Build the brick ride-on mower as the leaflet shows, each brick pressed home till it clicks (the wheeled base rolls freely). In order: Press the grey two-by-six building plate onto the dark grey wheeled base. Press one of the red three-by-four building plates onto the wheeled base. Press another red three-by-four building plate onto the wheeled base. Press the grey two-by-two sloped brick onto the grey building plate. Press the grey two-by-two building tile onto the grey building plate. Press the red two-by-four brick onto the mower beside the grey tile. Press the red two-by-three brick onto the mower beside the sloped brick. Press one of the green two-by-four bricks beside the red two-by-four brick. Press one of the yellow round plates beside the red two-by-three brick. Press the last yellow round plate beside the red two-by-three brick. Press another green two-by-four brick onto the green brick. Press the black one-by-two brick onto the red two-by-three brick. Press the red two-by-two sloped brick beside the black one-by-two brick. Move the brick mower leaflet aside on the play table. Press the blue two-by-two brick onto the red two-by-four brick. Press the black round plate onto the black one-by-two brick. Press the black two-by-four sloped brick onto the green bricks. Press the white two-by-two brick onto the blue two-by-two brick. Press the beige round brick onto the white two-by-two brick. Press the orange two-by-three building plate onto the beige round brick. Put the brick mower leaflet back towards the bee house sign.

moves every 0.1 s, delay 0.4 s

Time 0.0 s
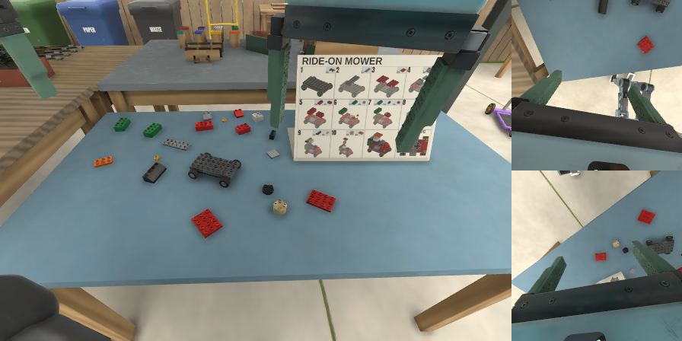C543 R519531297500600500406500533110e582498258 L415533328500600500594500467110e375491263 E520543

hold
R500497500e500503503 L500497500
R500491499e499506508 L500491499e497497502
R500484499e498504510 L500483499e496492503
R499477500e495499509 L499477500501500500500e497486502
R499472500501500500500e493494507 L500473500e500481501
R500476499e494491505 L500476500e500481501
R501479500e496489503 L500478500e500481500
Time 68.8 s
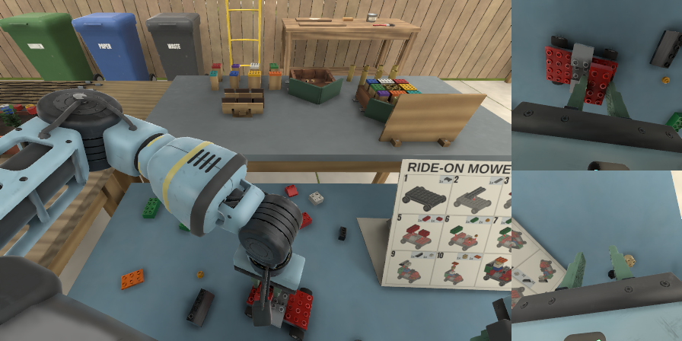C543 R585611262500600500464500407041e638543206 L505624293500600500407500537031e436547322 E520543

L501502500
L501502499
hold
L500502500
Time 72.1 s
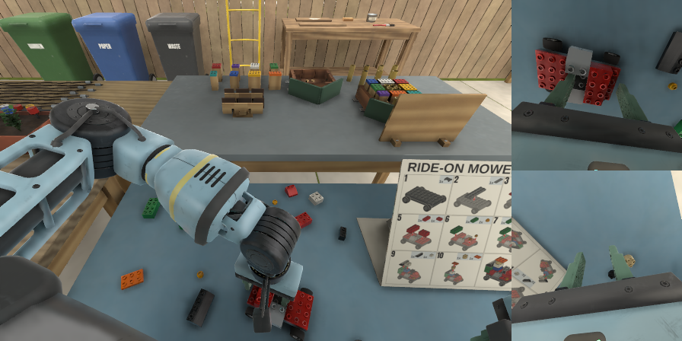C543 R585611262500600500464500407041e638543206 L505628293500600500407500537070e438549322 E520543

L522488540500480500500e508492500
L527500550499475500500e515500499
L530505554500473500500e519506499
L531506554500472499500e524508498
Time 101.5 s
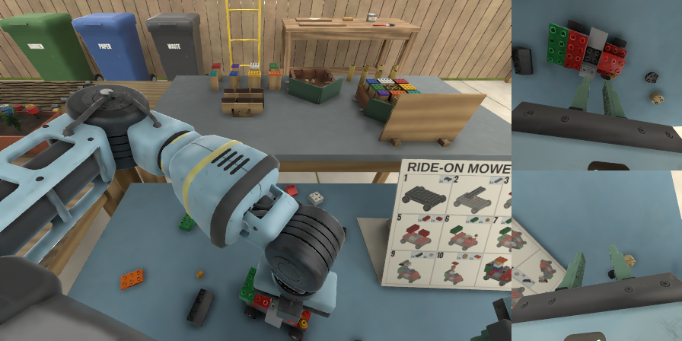C543 R585611262500600500464500407041e637543206 L508614285501600500597500475022e438542322 E520543

L444507527500485500500e434499475
L452515523500487501500
L465525517500491501500
L480528511500495500500
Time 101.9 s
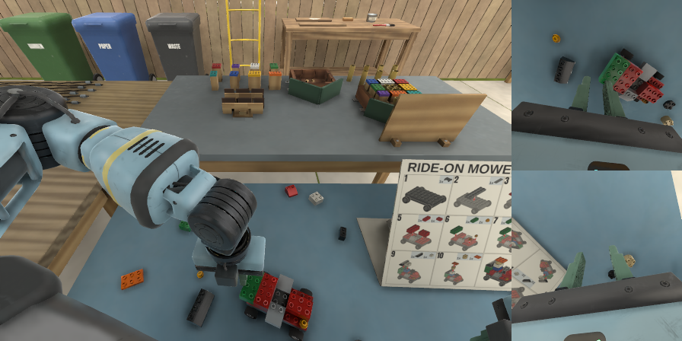C543 R585611262500600500464500407041e637543206 L480616299501600500600499500022e406543316 E520543

L492525505
L498516501
L500506500
hold
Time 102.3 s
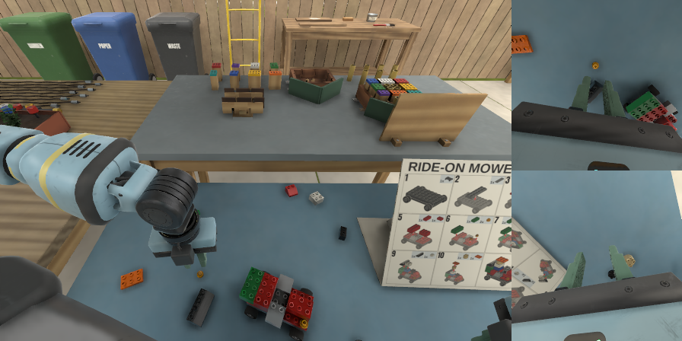C543 R585610262500600500464500407041e638543206 L465623306500600500599500514022e390546308 E520543

hold
hold
L501501500500500500491
L503505501
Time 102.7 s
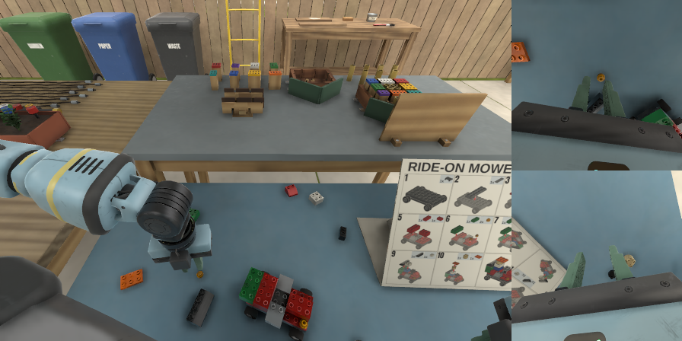C543 R585611262500600500464500407041e638543206 L463629307500600500599500514022e390549308 E520543

L504510501
L504514502
L504517502
L502515501e507505503
L501512500e505502502
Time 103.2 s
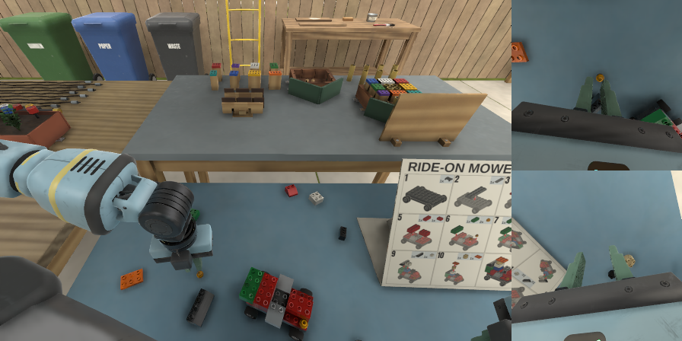C543 R585611262500600500464500407041e638543206 L464630307500600500599500514013e392550309 E520543

L500506500
hold
hold
hold
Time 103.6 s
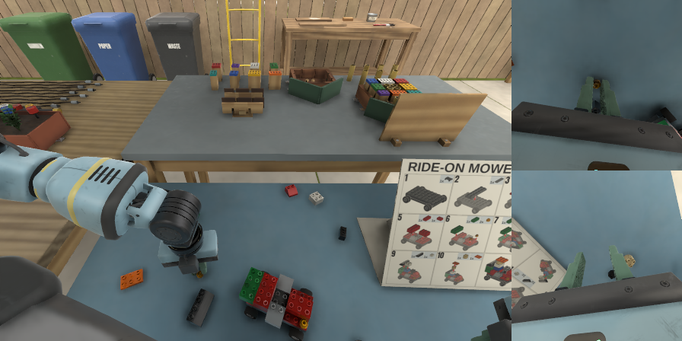C543 R585611262500600500464500407041e637543206 L465637308500600500599500514013e394552310 E520543

L500503500500500500487
hold
hold
hold
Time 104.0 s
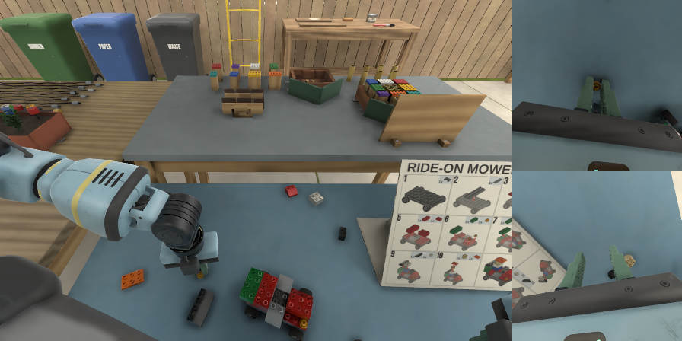C543 R585611263500600500464500407041e637543207 L466638308500600500599500514013e394552310 E520543

L500502499
L500495499
L500484500
L501468500
L504457498500501500500
L516456495500504501500e510480507
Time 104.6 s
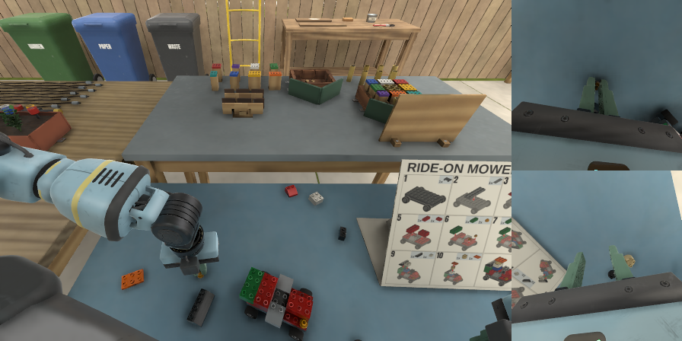C543 R585611262500600500464500407041e638543207 L466638308500600500599500514008e394552310 E520543

L531462492500508501500e530479517
L547477488500512501500
L557491485500514500500
L562497484500515500500
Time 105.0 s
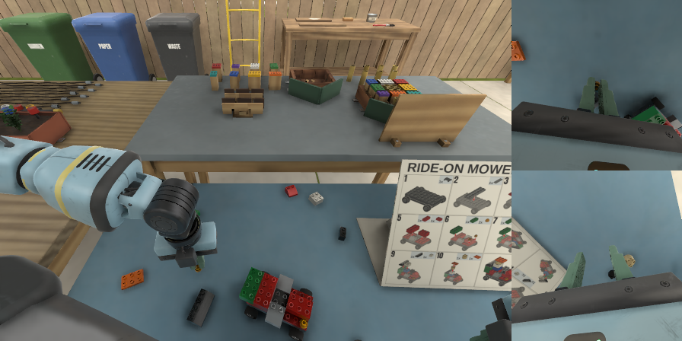C543 R585611263500600500464500407041e638543207 L467623307501600500599499513008e394545311 E520543

L563500484500515500500e570501513
L563500484500515499500e568500506
L562501484500516499500e565502500
L559503484500515499500e562505495
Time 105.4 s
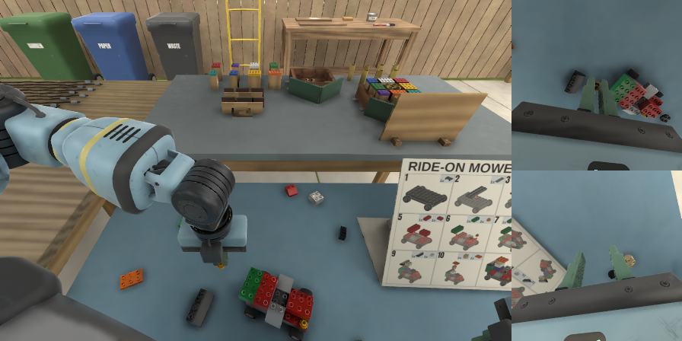C543 R585610262500600500464500407041e637543206 L492614301499600500600501492008e419542320 E520543

L554505486500513499500e554506492
L534511491500508500500
L514515497500504500500
L503511501500501499500
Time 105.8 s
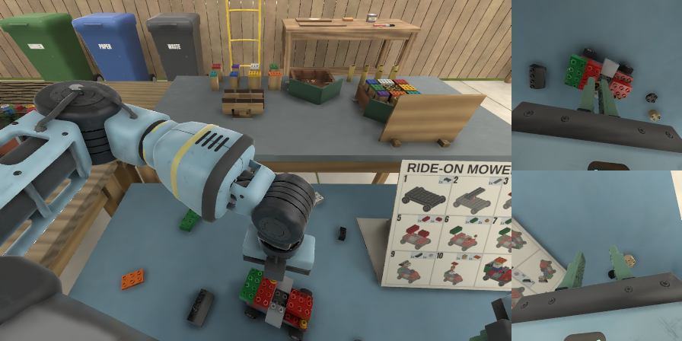C543 R585611262500600500464500407041e637543207 L516615295499600500596501472008e449543321 E520543

hold
hold
hold
L500504500
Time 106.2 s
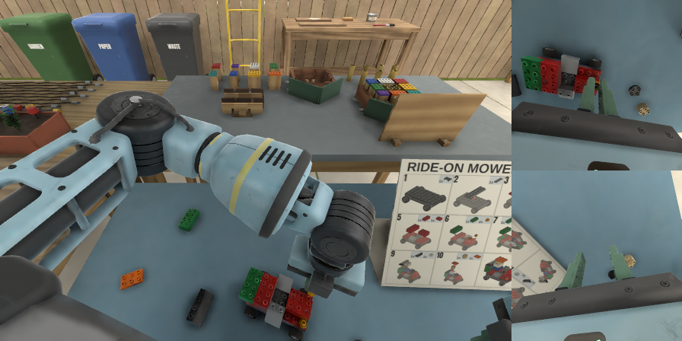C543 R585611262500600500464500407041e637543206 L528619291499600500592501462008e458546319 E520543

L500508501
L500512501
L500514500
L500512499
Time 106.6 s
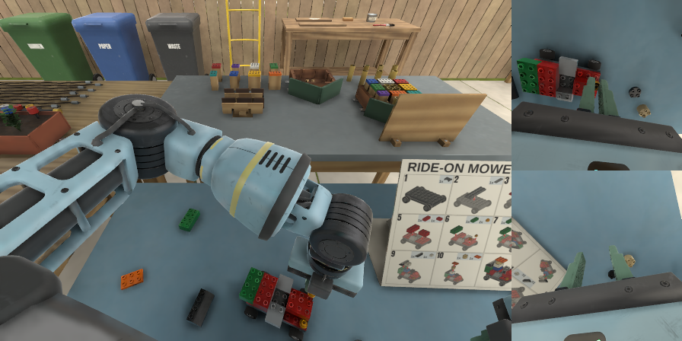C543 R585611262500600500464500407041e637543206 L528620292500600500592500462008e458547319 E520543

L499508497
L499505498
L499504499
L500503500
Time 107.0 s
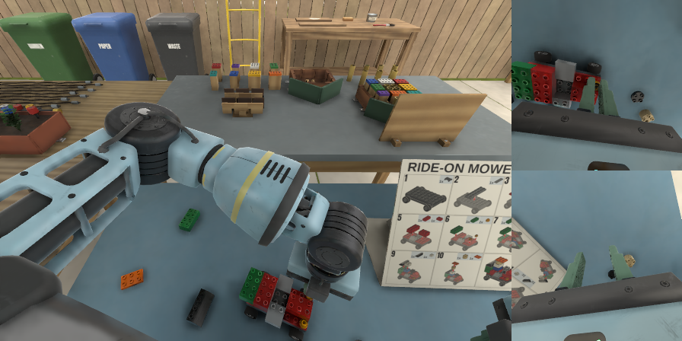C543 R585611262500600500464500407041e637543206 L528625292500600500592500462008e459550318 E520543

hold
L500501501
hold
hold
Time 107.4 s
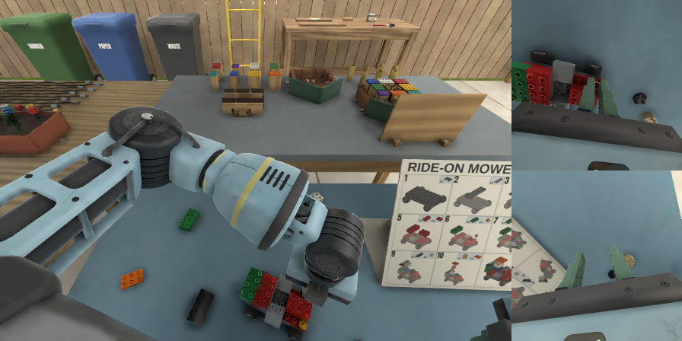C543 R585611262500600500464500407041e638543206 L528627291500600500592500462008e459551318 E520543

hold
L500504500500501500500
L500506500500502500500
L499506499
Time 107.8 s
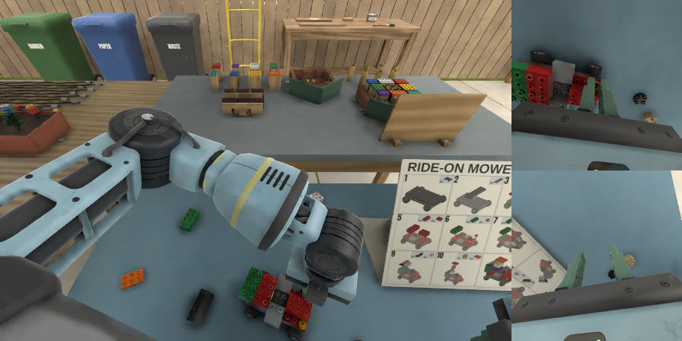C543 R585611262500600500464500407041e638543206 L528627291500600500592500462008e459551318 E520543

L499504500
L499502500
L499501500
L499500500
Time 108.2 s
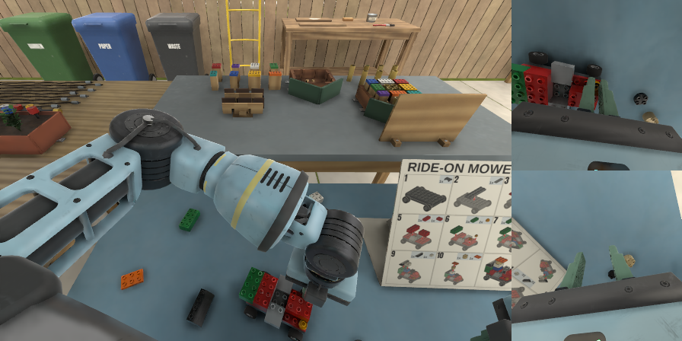C543 R585611262500600500464500407041e638543207 L528628291500600500592500460008e459552318 E520543

hold
hold
hold
hold
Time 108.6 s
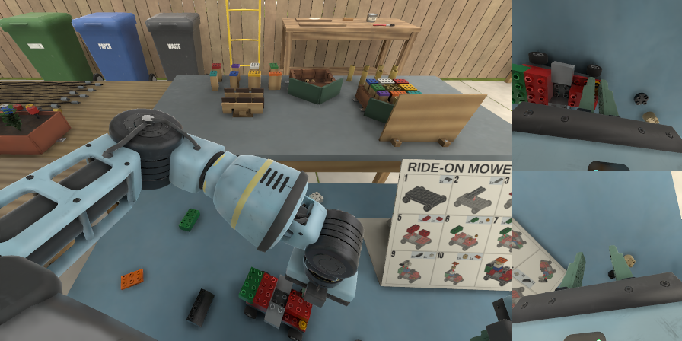C543 R585611262500600500464500407041e637543206 L528628291500600500592500460008e459552318 E520543

L500500499500500500540
L500500499500500500540
L500500500500500500540
L500500500500500500532
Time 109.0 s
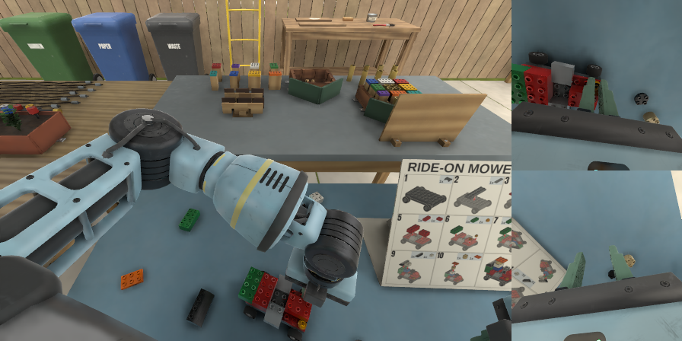C543 R585611262500600500464500407041e637543206 L528628291500600500592500460008e459552318 E520543

hold
hold
L500499500
L500491500
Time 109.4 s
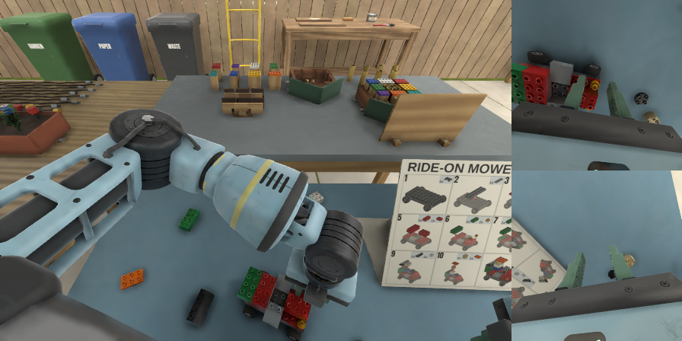C543 R585611262500600500464500407041e637543206 L528628291500600500592500460050e459552318 E520543

L497482502e496486502
L485477511e481480506
L470478520500499500500
L457487530500498500500
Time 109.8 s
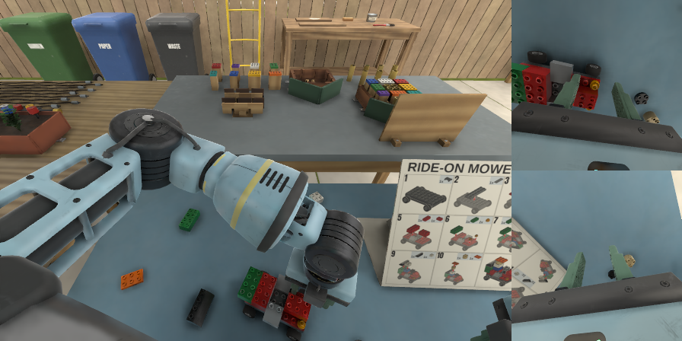C543 R585611262500600500464500407041e637543206 L528625291500600500592500460054e458551318 E520543

L449498535500497500500
L445504537e437496501
L444504537500498501500e438495496
L445503537500497501500e442498491
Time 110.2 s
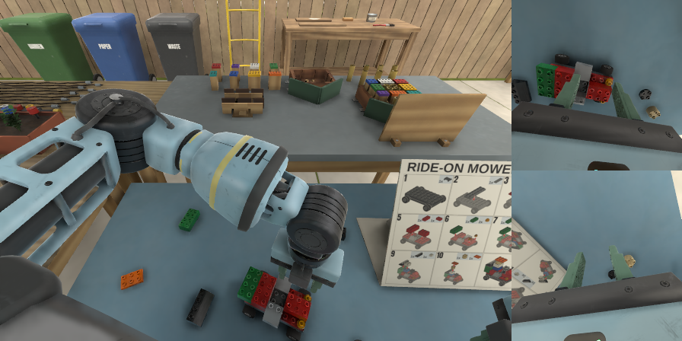C543 R585611262500600500464500407041e637543206 L513618301501600500592500462054e444544321 E520543

L445504537500497500500e445498487
L446504538500498500500
L446504538500498500500
L446503537500497501500
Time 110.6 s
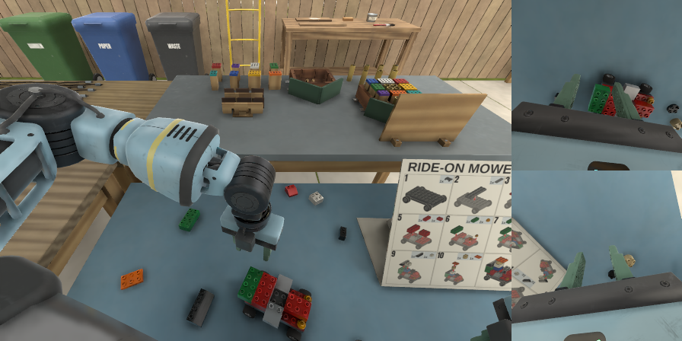C543 R585611262500600500464500407041e637543206 L492620315500600500594500465054e418543320 E520543

L445504536e465500481
L449508535500498500500e472500483
L455512531501498500500
L472517519
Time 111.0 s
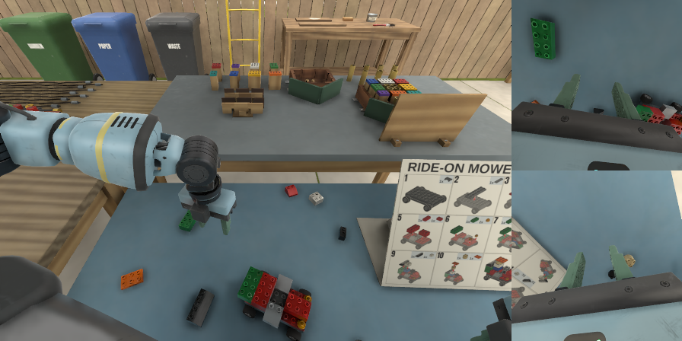C543 R585611262500600500464500407041e638543206 L468621331500600500595500469054e396544312 E520543

L489518508
L499511502
L501504500
hold
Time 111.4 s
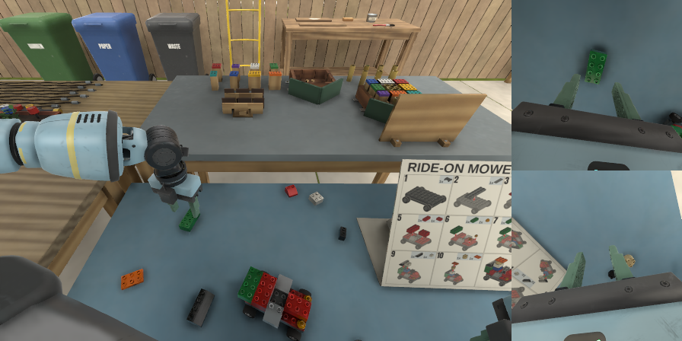C543 R585611262500600500464500407041e638543206 L449626344500600500596500471054e387545306 E520543

L500500500
hold
L503504501
L505509501
L505514501
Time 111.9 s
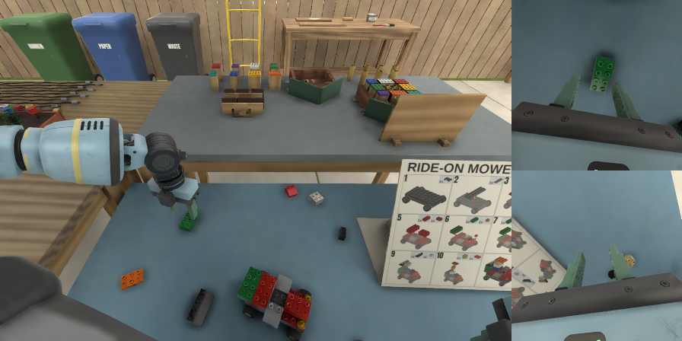C543 R585611262500600500464500407041e638543206 L449629344500600500596500471054e387547306 E520543

L505516501
L503514501
L501511500
L500506500
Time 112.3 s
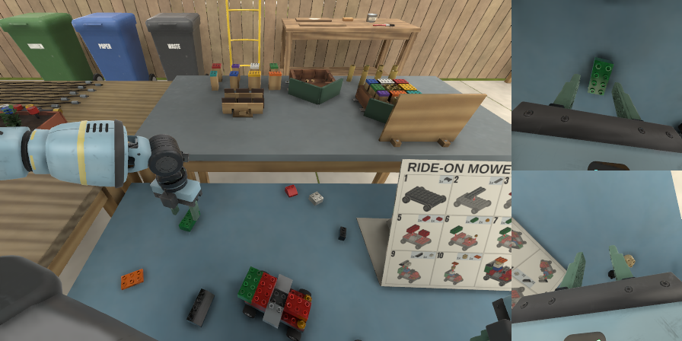C543 R585611262500600500464500407041e637543206 L450633344500600500596500471054e389548307 E520543

hold
hold
R500500500500500500460 L500500500500500500460
L500500500500500500460
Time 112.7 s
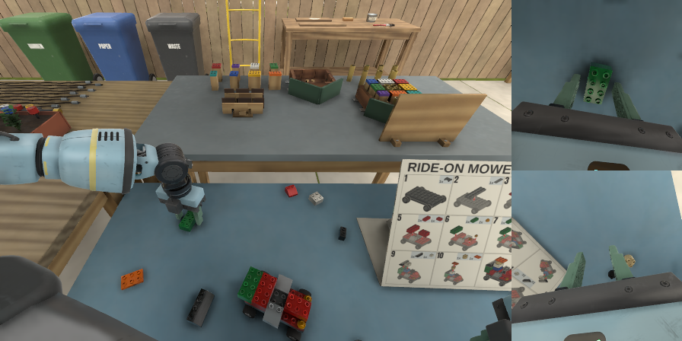C543 R585611262500600500464500407041e638543206 L451638345500600500596500471054e391550308 E520543

L500500500500500500460
L500500500500500500465
hold
hold
R498500501500500501500 L500499500
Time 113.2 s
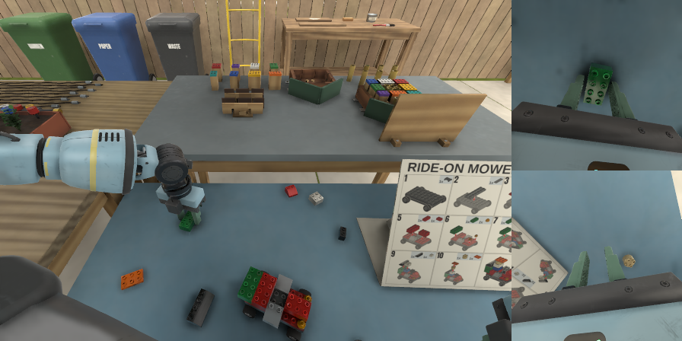C543 R585611262500600500464500407012e638543206 L451638345500600500596500471031e391550308 E520543

R490501504501499504500 L500491499
R478503508503498509500 L503483496e499490500
R459505516506496516500 L516478484500501500500
R443506522508494523500 L529478469499502500500
R433506526509493527500e495515524 L538480460499503500500
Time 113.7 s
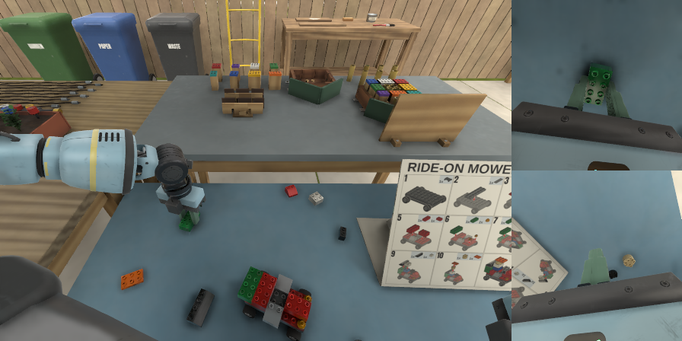C543 R584611263498600501465500406000e637543207 L451636345500600500596500471031e391550308 E520543

R430505527509493529500e492518528 L542483456500503500500
R429504526508492530500e489524530 L544484454500503500500
R430504525507492530500e485532531 L543485453499503500500
R434504524506493529500e482536529 L543485454499503500500
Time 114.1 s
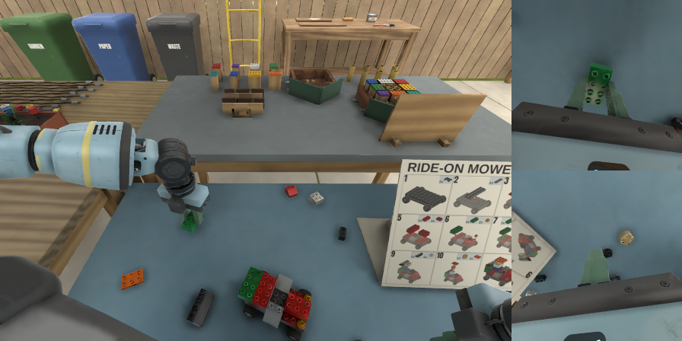C543 R565613270472596508471499404000e636548215 L460628335500600500595500469031e393546310 E520543

R443506521505495525500e480538525 L543485455500503500500
R465511513504497516500e485531514 L542487456500503500500
R486516505502499507500e492520504 L537491460499503500500
R497514501 L525501474
